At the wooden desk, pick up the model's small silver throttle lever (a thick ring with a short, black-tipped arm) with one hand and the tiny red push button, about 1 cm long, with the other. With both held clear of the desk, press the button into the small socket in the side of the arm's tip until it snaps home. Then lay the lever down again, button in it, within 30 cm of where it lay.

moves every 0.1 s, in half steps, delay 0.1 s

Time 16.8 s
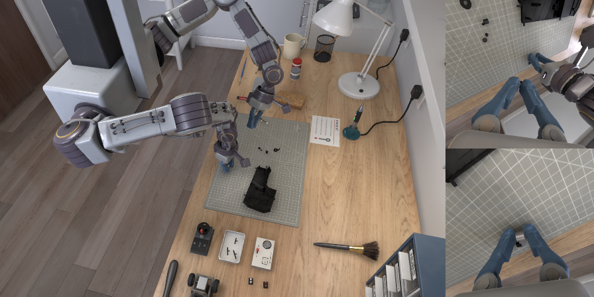C550 R496716415500600500444500417011e477618379 L515689436465586463444448435001e499602491

hold
hold
hold
hold
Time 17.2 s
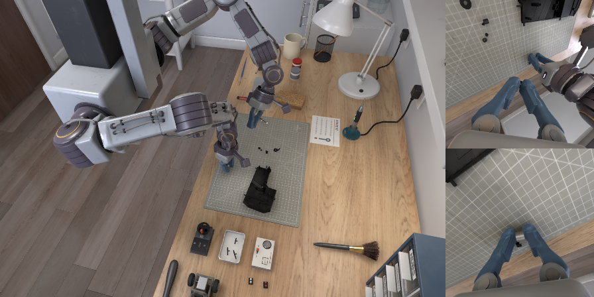C550 R496716415500600500444500417010e477618379 L515689436465586463444448435001e499602491

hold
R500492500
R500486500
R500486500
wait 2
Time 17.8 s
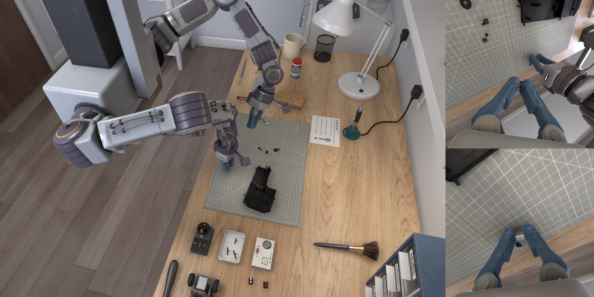C550 R496714415500600500444500417010e477616378 L515689436465586462444448435001e499602491

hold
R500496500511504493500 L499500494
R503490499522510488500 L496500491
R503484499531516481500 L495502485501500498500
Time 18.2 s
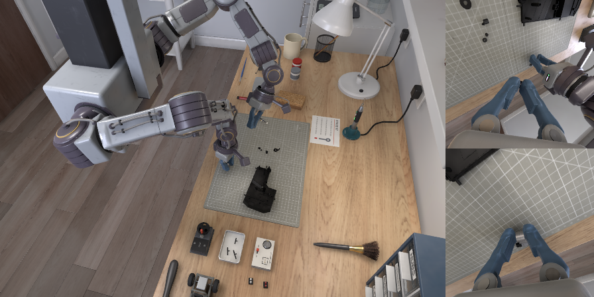C550 R496714415502600503443503418010e477616378 L515689436465586463444449435001e499602491

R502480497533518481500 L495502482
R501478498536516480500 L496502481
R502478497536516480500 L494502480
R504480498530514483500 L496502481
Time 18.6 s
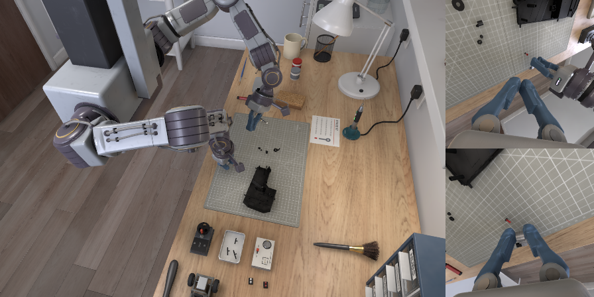C550 R496711415514597521437525426010e477614365 L514689433465586463444449435000e499602490

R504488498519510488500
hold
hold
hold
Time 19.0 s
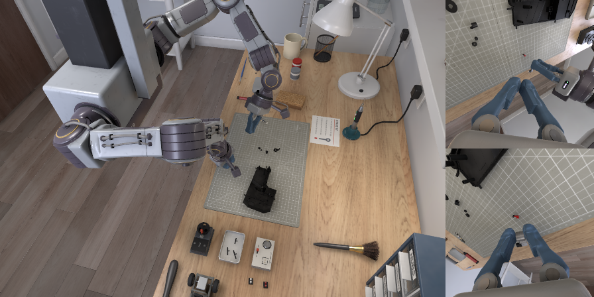C550 R497709414522593530435537433010e476614357 L514689431465586463444449435000e499602488

R497482486 L496504495506486499512
R494464472 L494508491512472500500
R489450453 L490512486516460501500
R485450438 L486514484517458499500
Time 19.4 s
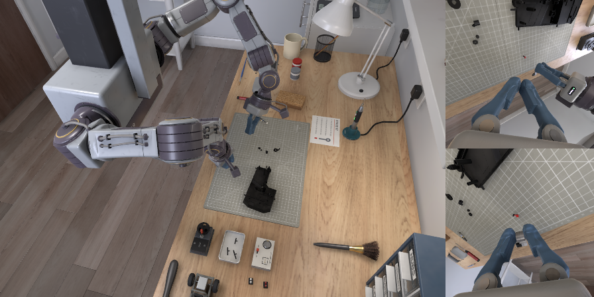C550 R496705412522593531435537433010e475612355 L513690430469588463450452428001e499602488

R481458422 L486514484517456499500
R477468405 L485514483517456499500
R476478395 L484516480519456500500
R476484392 L484518480519456500500
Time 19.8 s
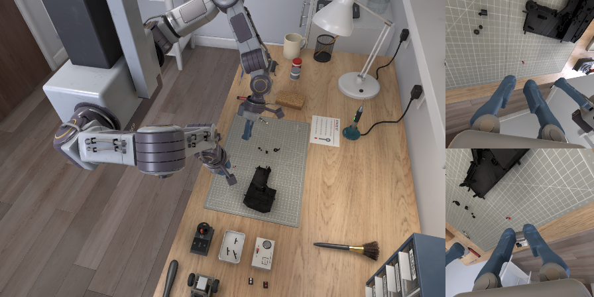C550 R493698398522593531436538433010e468605343 L511692428478591465470460413012e499602488

R475488397 L482520479519458500500
R477490405 L480520480517458499500
R480492416 L479522477517458499500
R484494428e442504447 L479524477517456499500
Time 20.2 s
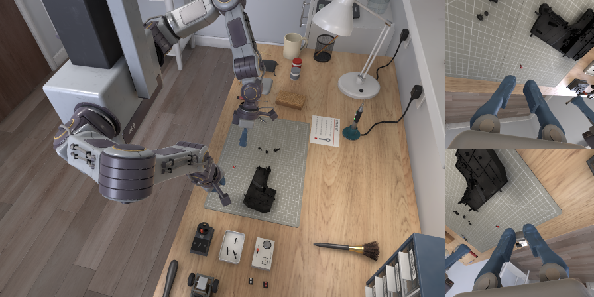C550 R489696381522593531436538433010e456603329 L508696424486595471493470405012e500602483

R489496453 L481526478519456500500
R494498475 L482528479519456500500
L485530483519456500500
L486532484518456497500
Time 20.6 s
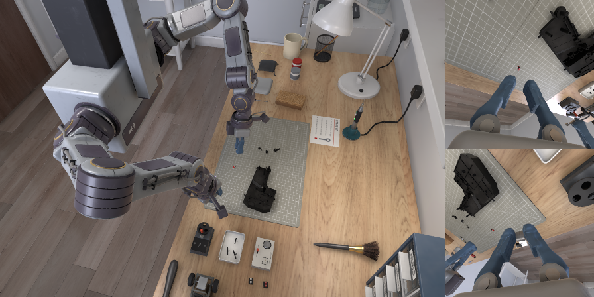C550 R487695374522593531435537433010e448603322 L505700420493598479518481404012e501604475

L487532487518458497500
L490532489517458499500
L494530491517458499500
L495528492517456499500
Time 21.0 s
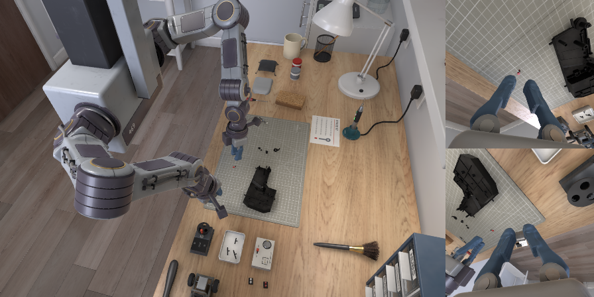C550 R487695374522593530435537433010e448603322 L503705418497599487539489409012e501607467

L496526495519456500500
L495524497517458499500
L495524497513470499500
L496522495
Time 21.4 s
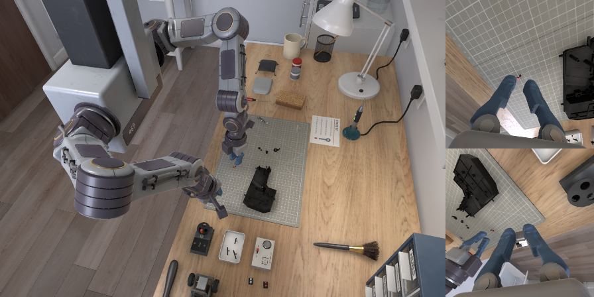C550 R487695374522593530435537433010e448603322 L502710417500600498563499422012e501611459

hold
hold
hold
hold
L498506499500504500500
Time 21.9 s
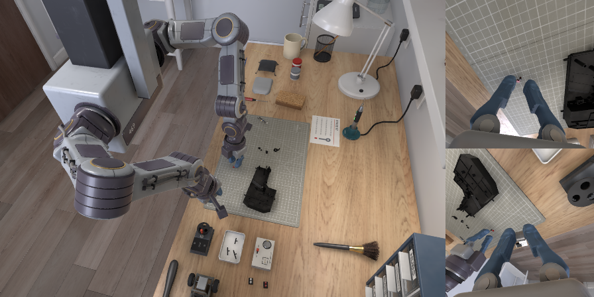C550 R487695374522593530435537433010e448603322 L502713417500600500566500425012e500614457

L499514497500506500500
L499518497500506500500
L500518500500504500500
L499512502
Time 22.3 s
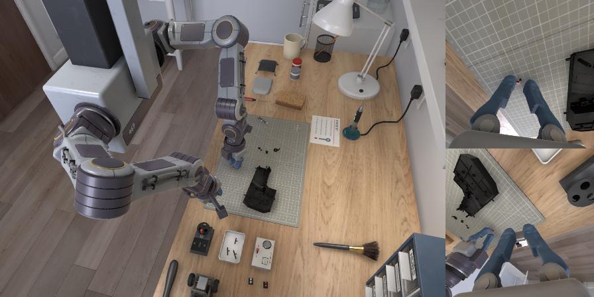C550 R487695374522593530435537433010e448603322 L502715416500600500564500423012e500615456

hold
L498502503
L497500505
L497500505
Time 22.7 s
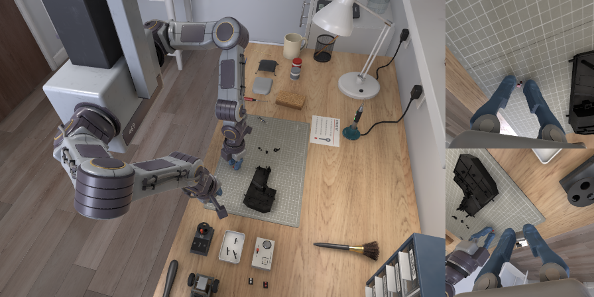C550 R487695374522593530435537433010e448603322 L501716417500600500564500423012e501616455

L497500505
L495500504
L494500506
L494500506
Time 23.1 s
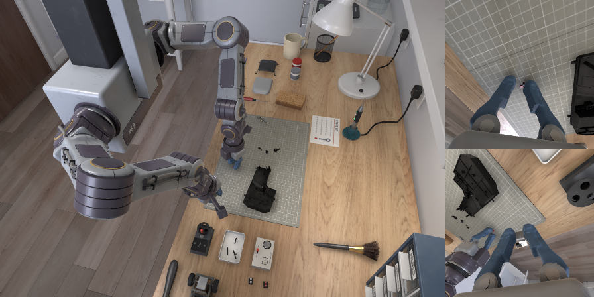C550 R487695374522593531435537433010e448603322 L501716418500600500564500423012e501616456

L496500507
L497502505
L497502505
L495502504
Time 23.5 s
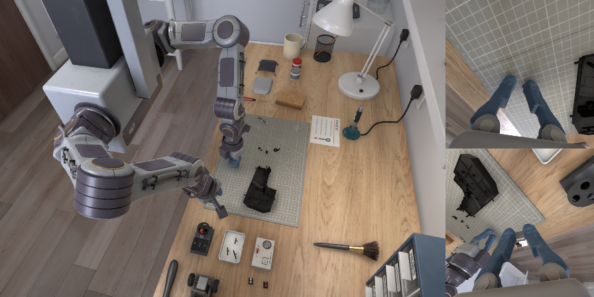C550 R487695374522593531435537433010e448603322 L500716419500600500564500423012e501615457

L495502504
hold
hold
L500500500
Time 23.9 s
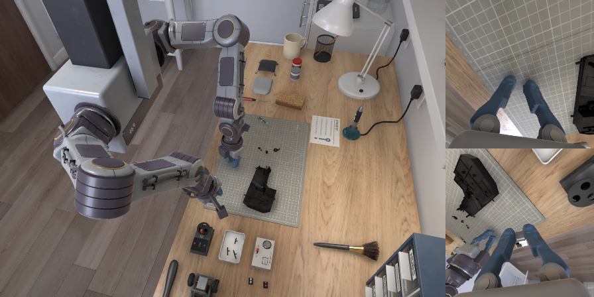C550 R487695374522593530435537433010e448603322 L500716419500600500564500423012e501615457

L501494498
L502486497
L505478496
L504482498
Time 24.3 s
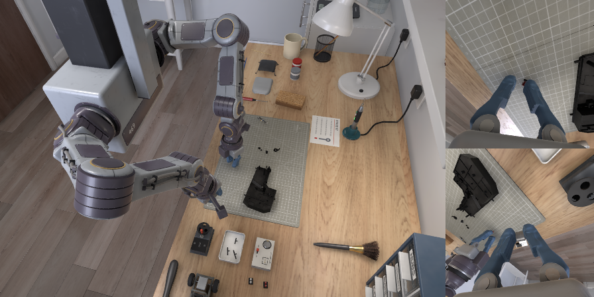C550 R487695374522593530435537433010e448603322 L500714419500600500564500423012e501614457

hold
hold
hold
L502502497500512500500
L503504495500524500500
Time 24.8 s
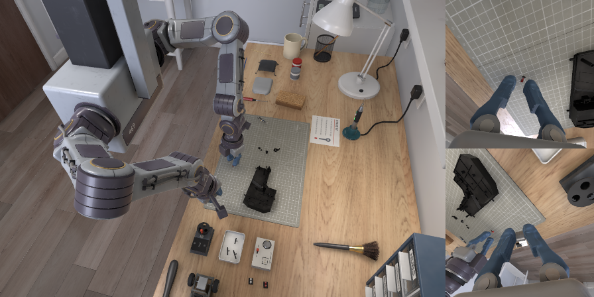C550 R487695374522593530435537433010e448603322 L500712419500600500564500423012e501613458

L504506493500534500500
L504506493500534500500
L502504494500524500500
L499502497500514500500
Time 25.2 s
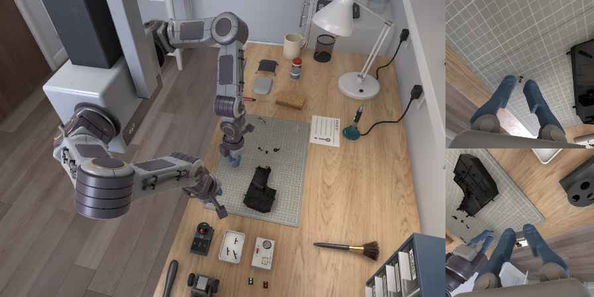C550 R487695374522593530435537433010e448603322 L501713418500600500551500414012e500613456

hold
hold
hold
L503506499
L503510499
